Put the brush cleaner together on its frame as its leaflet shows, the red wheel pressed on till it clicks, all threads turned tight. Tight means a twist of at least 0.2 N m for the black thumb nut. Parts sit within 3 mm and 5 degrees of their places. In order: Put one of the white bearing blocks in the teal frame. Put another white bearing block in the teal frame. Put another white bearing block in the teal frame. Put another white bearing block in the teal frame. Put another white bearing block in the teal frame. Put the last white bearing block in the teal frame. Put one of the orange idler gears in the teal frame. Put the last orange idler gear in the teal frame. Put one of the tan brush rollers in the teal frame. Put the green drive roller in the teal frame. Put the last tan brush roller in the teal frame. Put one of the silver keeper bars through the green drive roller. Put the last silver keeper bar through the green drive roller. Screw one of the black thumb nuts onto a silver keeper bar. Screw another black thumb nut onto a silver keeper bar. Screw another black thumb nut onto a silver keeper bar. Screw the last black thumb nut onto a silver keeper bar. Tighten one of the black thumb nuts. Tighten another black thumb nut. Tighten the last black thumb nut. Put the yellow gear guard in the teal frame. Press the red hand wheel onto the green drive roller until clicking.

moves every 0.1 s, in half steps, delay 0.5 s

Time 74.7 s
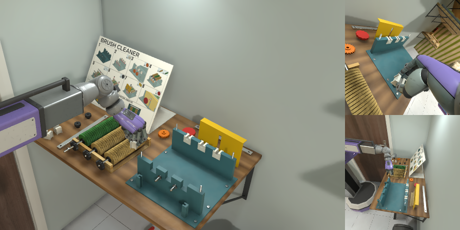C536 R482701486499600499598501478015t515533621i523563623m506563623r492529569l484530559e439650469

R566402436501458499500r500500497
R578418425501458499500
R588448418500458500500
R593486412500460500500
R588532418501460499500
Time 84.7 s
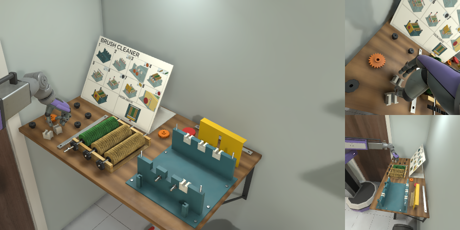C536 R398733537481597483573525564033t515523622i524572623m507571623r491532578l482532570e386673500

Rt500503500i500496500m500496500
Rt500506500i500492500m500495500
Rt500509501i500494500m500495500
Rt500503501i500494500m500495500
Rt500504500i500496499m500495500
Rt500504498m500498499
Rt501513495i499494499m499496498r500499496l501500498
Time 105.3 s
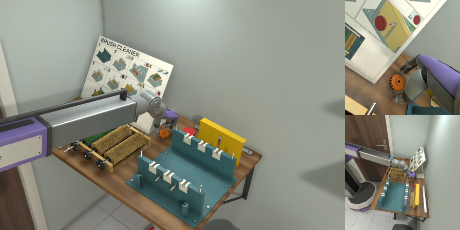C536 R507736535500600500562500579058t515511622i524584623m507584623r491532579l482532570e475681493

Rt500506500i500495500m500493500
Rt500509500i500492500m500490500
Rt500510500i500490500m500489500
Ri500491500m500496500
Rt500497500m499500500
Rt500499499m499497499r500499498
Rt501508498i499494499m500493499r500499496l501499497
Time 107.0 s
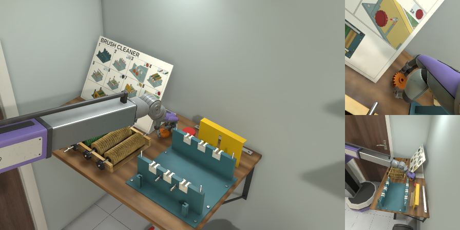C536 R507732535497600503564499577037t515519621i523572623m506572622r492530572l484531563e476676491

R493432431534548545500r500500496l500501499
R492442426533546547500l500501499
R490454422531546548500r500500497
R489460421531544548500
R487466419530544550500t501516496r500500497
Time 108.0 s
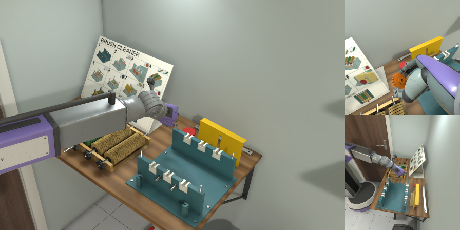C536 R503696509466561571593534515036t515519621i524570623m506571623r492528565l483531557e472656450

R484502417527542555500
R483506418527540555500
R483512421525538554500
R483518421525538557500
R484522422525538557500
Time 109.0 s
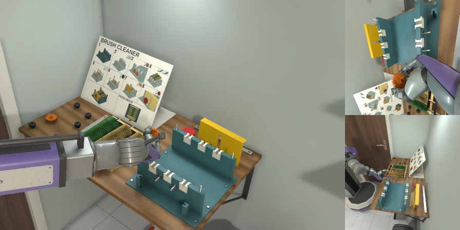C536 R497692469507499600527596499036t515519621i524570623m506571623r492528564l483531556e458663409

R493574459524530561500
R494582472523528562500
R500578489520522554500t502515497i499492499m499491497
R507564504514516542500
R510542510510510527500
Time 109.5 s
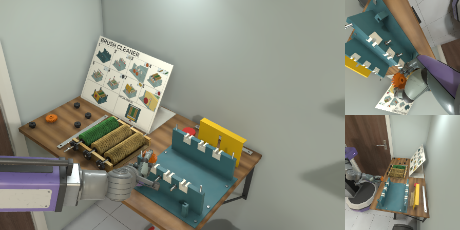C536 R495703452541491591479596519036t515519621i524570623m506571623r492528564l483531556e453675396

hold
R500502503500500503500t500511498i500494499m500493498
Rt499508499i500495499m501495498
Ri500496499
R500500500t500511498i499496499
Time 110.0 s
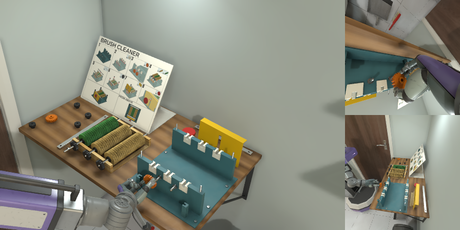C536 R496722448561499579446573542036t516519621i524570623m505570623r492528564l483531556e456690393

R504502504499498501500t501513497i499496499m500494498
R508506511497494503500i499495499
R513504518
R517502523t501512498m499493498
R518498524
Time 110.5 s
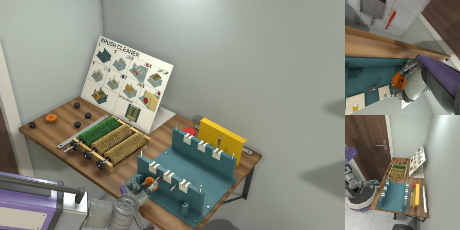C536 R496723448562500579444571543037t515518622i524570623m506570622r492528564l483531556e456690394

R517500523
R508500514
R503498506
hold
hold
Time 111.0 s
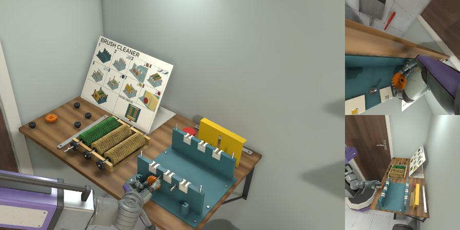C536 R499724452559502580442570541036t515519622i524570623m506570622r492528564l483531556e461691398

Rt501514497
Rt500507499i500497500m500497499r500500499
Rt499500500i500499500m500499500r500500501
Rt500499500i500501500m500501500r499500500
Rt500499500r500500499
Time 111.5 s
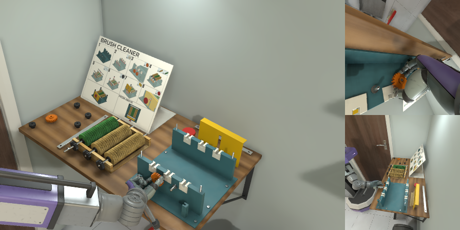C536 R501724455560502580442571541036t515519622i524570623m505570622r492528564l483531556e463691399

Rt500499500i500501500m500501500r500500499
Rt500499500i500501500m500501500
Rt500495500i500505500m500505500r500500501l500500501
Rt500493500i500511500m500510500r499501506l500500502
Ri500511500m500510500l500500508
Rt500498500m501507500r499503507l500500508
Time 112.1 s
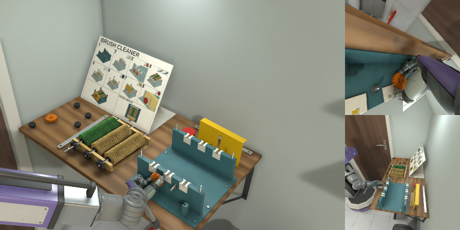C536 R501724455560502580442571541040t515517622i524572623m505572622r492528564l483531557e463691399

Ri499503500r500501504l500501509
Rt500501500r500501503l500501506
Rr500501503l500501505
R501496499r500501503l500501502
R494494486499500499500l500501502
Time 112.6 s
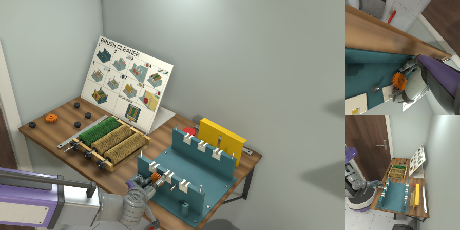C536 R501724455560502580442571541058t515510622i524583623m506583623r491530571l483531563e463691399

R479492467499500496500r500500501l500501502
R462476470496492484500
R453450493492482466500
R449438525486470452500
R445448549484462445500
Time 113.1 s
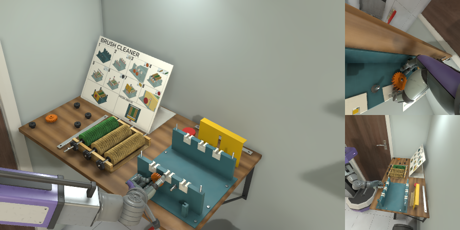C536 R501724454559502580442571541058t515511622i523584623m506584623r492532577l482532569e462690399

R446462562484458445500
R446474568486456443500
R448480569487454445500
R445486569487452445500
R443488568489452446500
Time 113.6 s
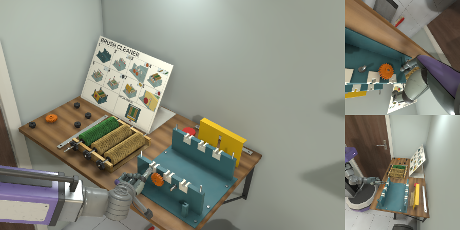C536 R488713456543494590461589525058t515511622i523584623m506584623r492532578l482532570e452681399

R441492565492452446500
R438494562492450446500
R436494558493450448500
R436494558493450448500
R436496558496450448500
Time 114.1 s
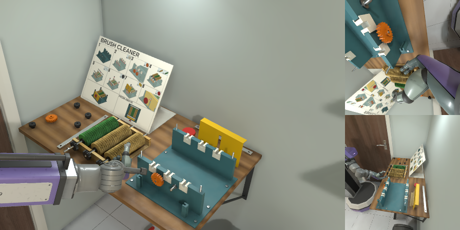C536 R473709474501495600502600505058t515511622i523584623m506584623r492532578l482532570e447675412

R435498557499450448500
R436498555500450449500
R438498554500448449500
R439498555500448449500
R441500557500448449500
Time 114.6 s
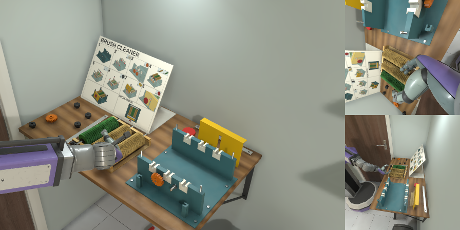C536 R456708489459511591545589509058t515511622i523584623m506584623r492532578l482532570e441672426

R442500558501448451500
R442500558503448452500
R442500558506446452500
R441502559506446452500
R441504562506446452500
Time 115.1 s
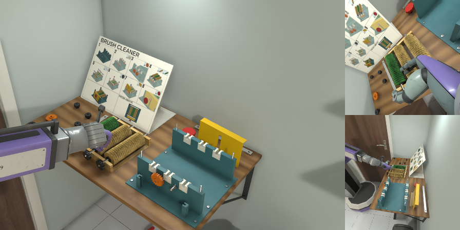C536 R439709503434537565570562535058t515511622i523584623m506584623r492532578l482532570e434670441

R441506562506446455500
R439506561506444455500
R438506562507444456500
R436508564509444455500
R434512564509444455500
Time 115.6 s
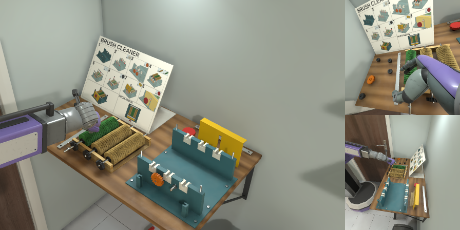C536 R424711517432565534565531570058t515511622i523584623m506584623r492532578l482532570e426667459

R434514564510444456500
R432516565509444458500
R431518566509442458500
R428524566509442458500
R426532568509442460500
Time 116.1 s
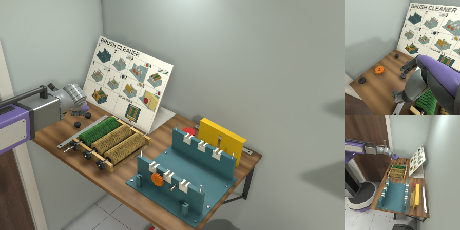C536 R409715533453588509530507595058t515511622i523584623m506584623r492532578l482532570e416666479

R436542558506450466500
R456550538504464476500
R477544517503478486500
R492522506
R500504500
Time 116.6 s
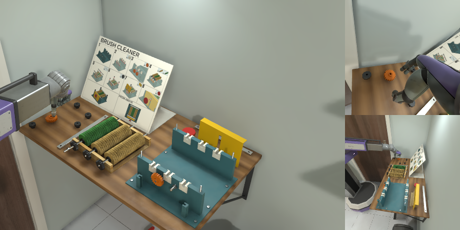C536 R392721550487599499480498598058t515511622i523584623m506584623r492532578l482532570e400668500

hold
R500498497500500500500
R500500497
R501512496
R501528496
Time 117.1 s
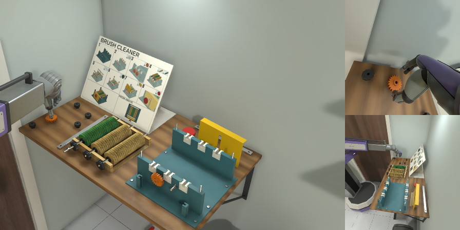C536 R386730556500600500462500593058t515511622i523584623m506584623r492532578l482532570e395674507

R501538496
R501536496
R501520499
hold
R500500497
hold
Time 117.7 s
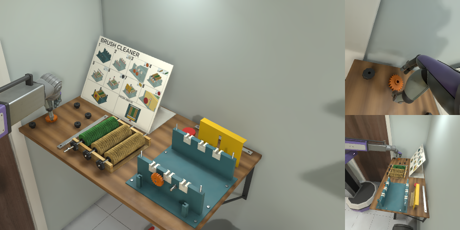C536 R386734555500600500462500593058t515511622i523584623m506584623r492532578l482532570e395679507

hold
hold
hold
R501496499
hold
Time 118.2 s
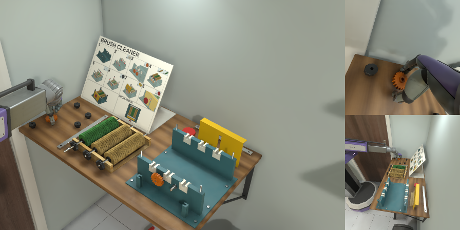C536 R387738555500600500462500593058t515511622i523584623m506584623r492532578l482532570e395681507

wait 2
Rt500503500i500498500m500497500
Rt500506500i500494500m500493500
Rt500510500i500491500m500490500
Rt500510500i500490500m500490500
Ri500496500m500496500
Rt500493500i500496500m500501500
Rt500497499i500496499m500498499
Rt500505498i500493499m500494499r500499497l501500498
Rt501515497i499491499m499490498r500499496l501499496
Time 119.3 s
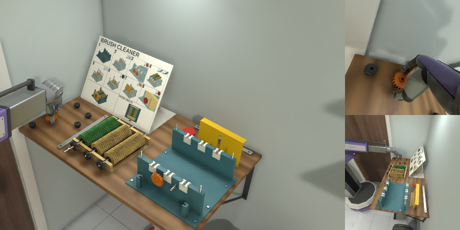C536 R387738555500600500462500593040t515519622i523576623m506574623r492532578l482532570e395681507

Rt501516497i499491499r500499496l502499496
R504484493501504501500t501517497i499489499m500491498r500499496l502499496
R513460487501508504500t501515497i499490498r500499496l502500496
R531442469500520511500i499491498r500499496l501499496
R555436445499536521500r500499496l501499496
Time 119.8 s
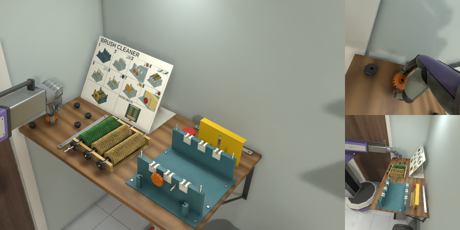C536 R387738555500600500462500593038t515518621i524571623m506571622r492531576l482532568e395681507

R572438425499550530500r500499496l500499496
R582442415499558535500t502518496i499491498r500499496
R583448414500560537500m499491498r500499496
R585452415500560540500r500500496l500501499
R582456418500560540500r500500496
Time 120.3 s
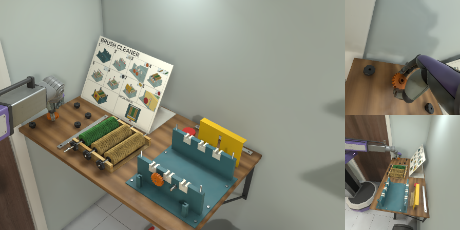C536 R392729550492600500476498597036t515518622i524569623m507570623r492529571l484530561e400674500

R581458419500560540500
R579462421500558540500
R581464422501558541500
R583468428504558541500
R585468432504558541500
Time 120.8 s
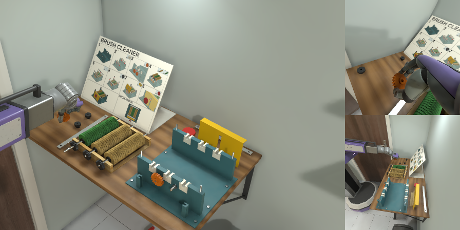C536 R412715529463592512528498596036t515518622i524569623m506570623r492529566l483531557e415666473

R586472436506558542500
R591472438506558542500
R593476438507558544500
R595476439508556542500
R596478438511556542500
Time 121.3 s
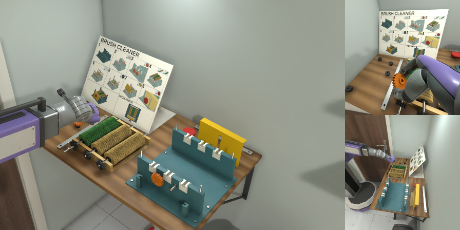C536 R431706512445574539569514571036t515518622i524569623m506570623r492528565l483531557e426663451

R598480436511556542500
R599484432513556544500
R595486431516554544500
R592486425516556544500
R588488421517554542500
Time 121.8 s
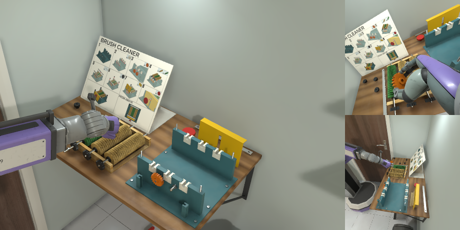C536 R454699497449549570585540534036t515518622i524569623m506570623r492528565l483531557e437662434

R586492417518554544500
R581498414521552544500
R575502414521552544500
R571508410521552544500
R564516408523552545500
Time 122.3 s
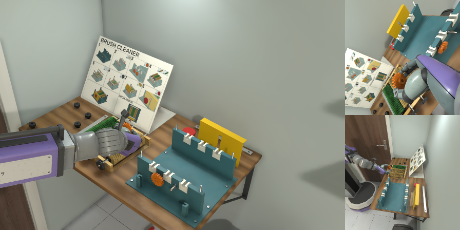C536 R479694480475522594572569503036t515518622i524569623m506570623r492528565l483531557e447662419

R555526405525550545500
R542540412524548547500t501518496m500491497r500500498l501500500
R528560418524546550500
R517580435523542551500
R509602452524540552500
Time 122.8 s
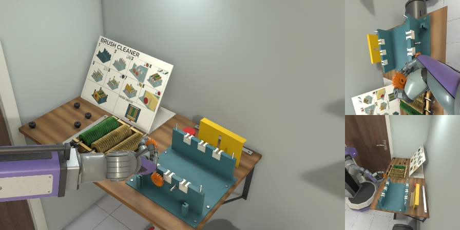C536 R499695457515501599538592493036t515518622i524569623m506570623r492528565l483531557e454665403

R507600476518532547500
R508582497513522535500
R508550508507510521500
R503522508501504510500
R500504503
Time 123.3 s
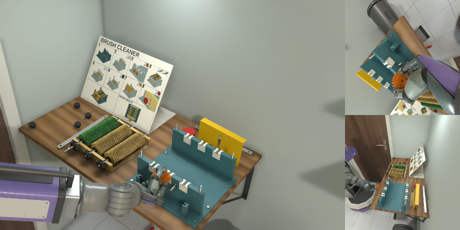C536 R507711438553495585496600508036t515518622i524569623m506570623r492528564l483531556e456678391

hold
hold
hold
hold
R499498501
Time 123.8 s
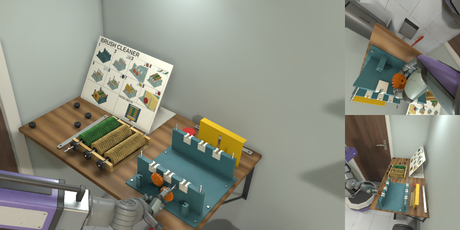C536 R509724438562500579480597516036t515518622i524569623m506570623r492528564l483531556e458686392

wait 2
R500500500
hold
Rm500490496
R501500501500498500500
R504502504501492499500
R510504510503490497500
R516504516501492499500
R517502523
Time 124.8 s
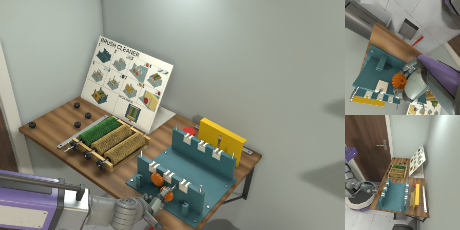C536 R509724439562500579480597516036t515518622i524569623m506570623r492528564l483531556e458686393

R521500527500498500500
R517500523
hold
hold
R500498500
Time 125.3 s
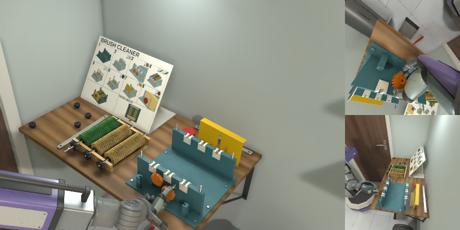C536 R511725441557499582480597515036t515518622i524569623m506570623r492528564l483531556e463688394

hold
Rt501514497i499493499m500493497
Rt500505499i500498499m500498499r500500499
Rt500499500i500501500m500501500r500501500
Rr499500500
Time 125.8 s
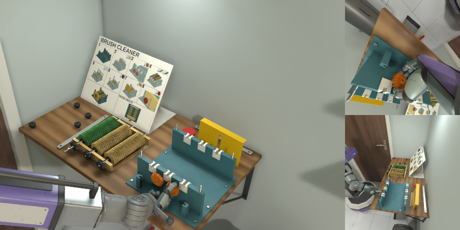C536 R514725445557499582480597515036t515518622i524569623m506569623r492528564l483531556e465688396

Rt500499500i500501500r500500499
Rt500499500m500501500r500500499
Rt500497500i500503500m500503500
Rt500494500i500508500m500510500r500500503l500499503
Rt500493500i500512500m500512500r499501506l499500508
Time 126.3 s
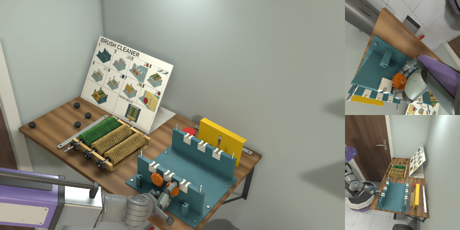C536 R514725445557499582480597515040t515516622i524570623m506571623r492529565l484531556e465688396

Rt500492500i500514500m500513500l499500507
Rt500495500l499502509
Rt500499500r500501503
Rr500501503l500501505
R500496500r500501503l501501504
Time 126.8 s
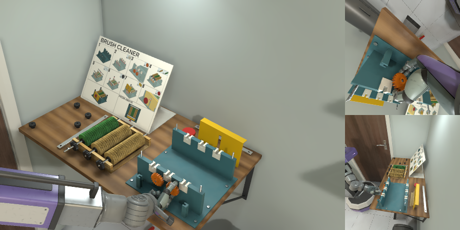C536 R514725445557499582480597515054t515510622i524578623m507580623r492529568l483530559e466688396

R497492494r499501503
R483492477r499501503
R463494460496496499500
R439488462483482494500r500500501
R421478477467468490500
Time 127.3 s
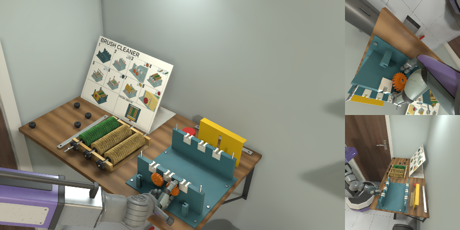C536 R514725445557499582480597515066t515507622i524588623m507588623r492531575l482531568e466688396

R419468513459458487500
R428462544455454486500
R435460565451450484500
R442460572451452484500
R445462578451452484500
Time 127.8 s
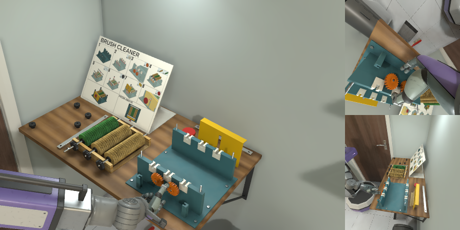C536 R503722438547507588482598502066t515507622i524588623m507588623r491532578l482532570e458682391

R445466581451450484500
R450470583452452486500
R456472586452452486500
R462478592452452486500
R467484595452452486500
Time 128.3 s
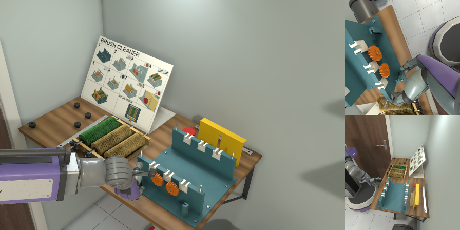C536 R485714453513541590503591458066t515507622i524588623m507588623r491532578l482532570e451664411

R473492603452452486500
R479500609452450486500
R490520609453452484500
R500538602456454484500
R508552576466466489500
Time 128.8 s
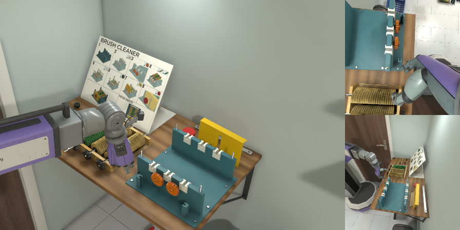C536 R473709474487576564537563432066t515507622i524588623m507588623r491532578l482532570e447652444

R511552548479478493500
R507534518490490496500
R501512504
R499500499500498500500
hold
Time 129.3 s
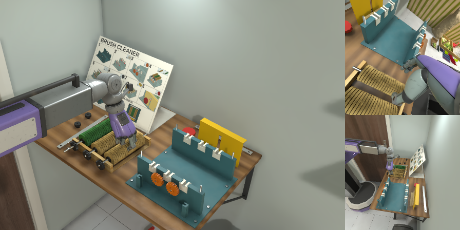C536 R471717498480595522570530435066t515507622i524588623m507588623r491532578l482532570e444658483

hold
hold
R500498497
hold
R501498496
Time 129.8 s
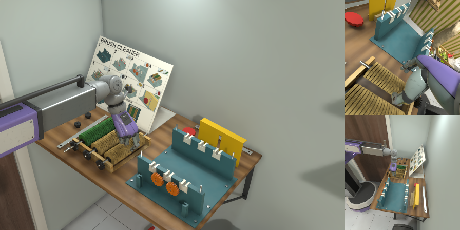C536 R472721501480597516574525437066t515507622i524588623m507588623r491532578l482532570e445662487

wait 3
R496520501
R490540507500502500500
R489552508
R490548507
R494530503
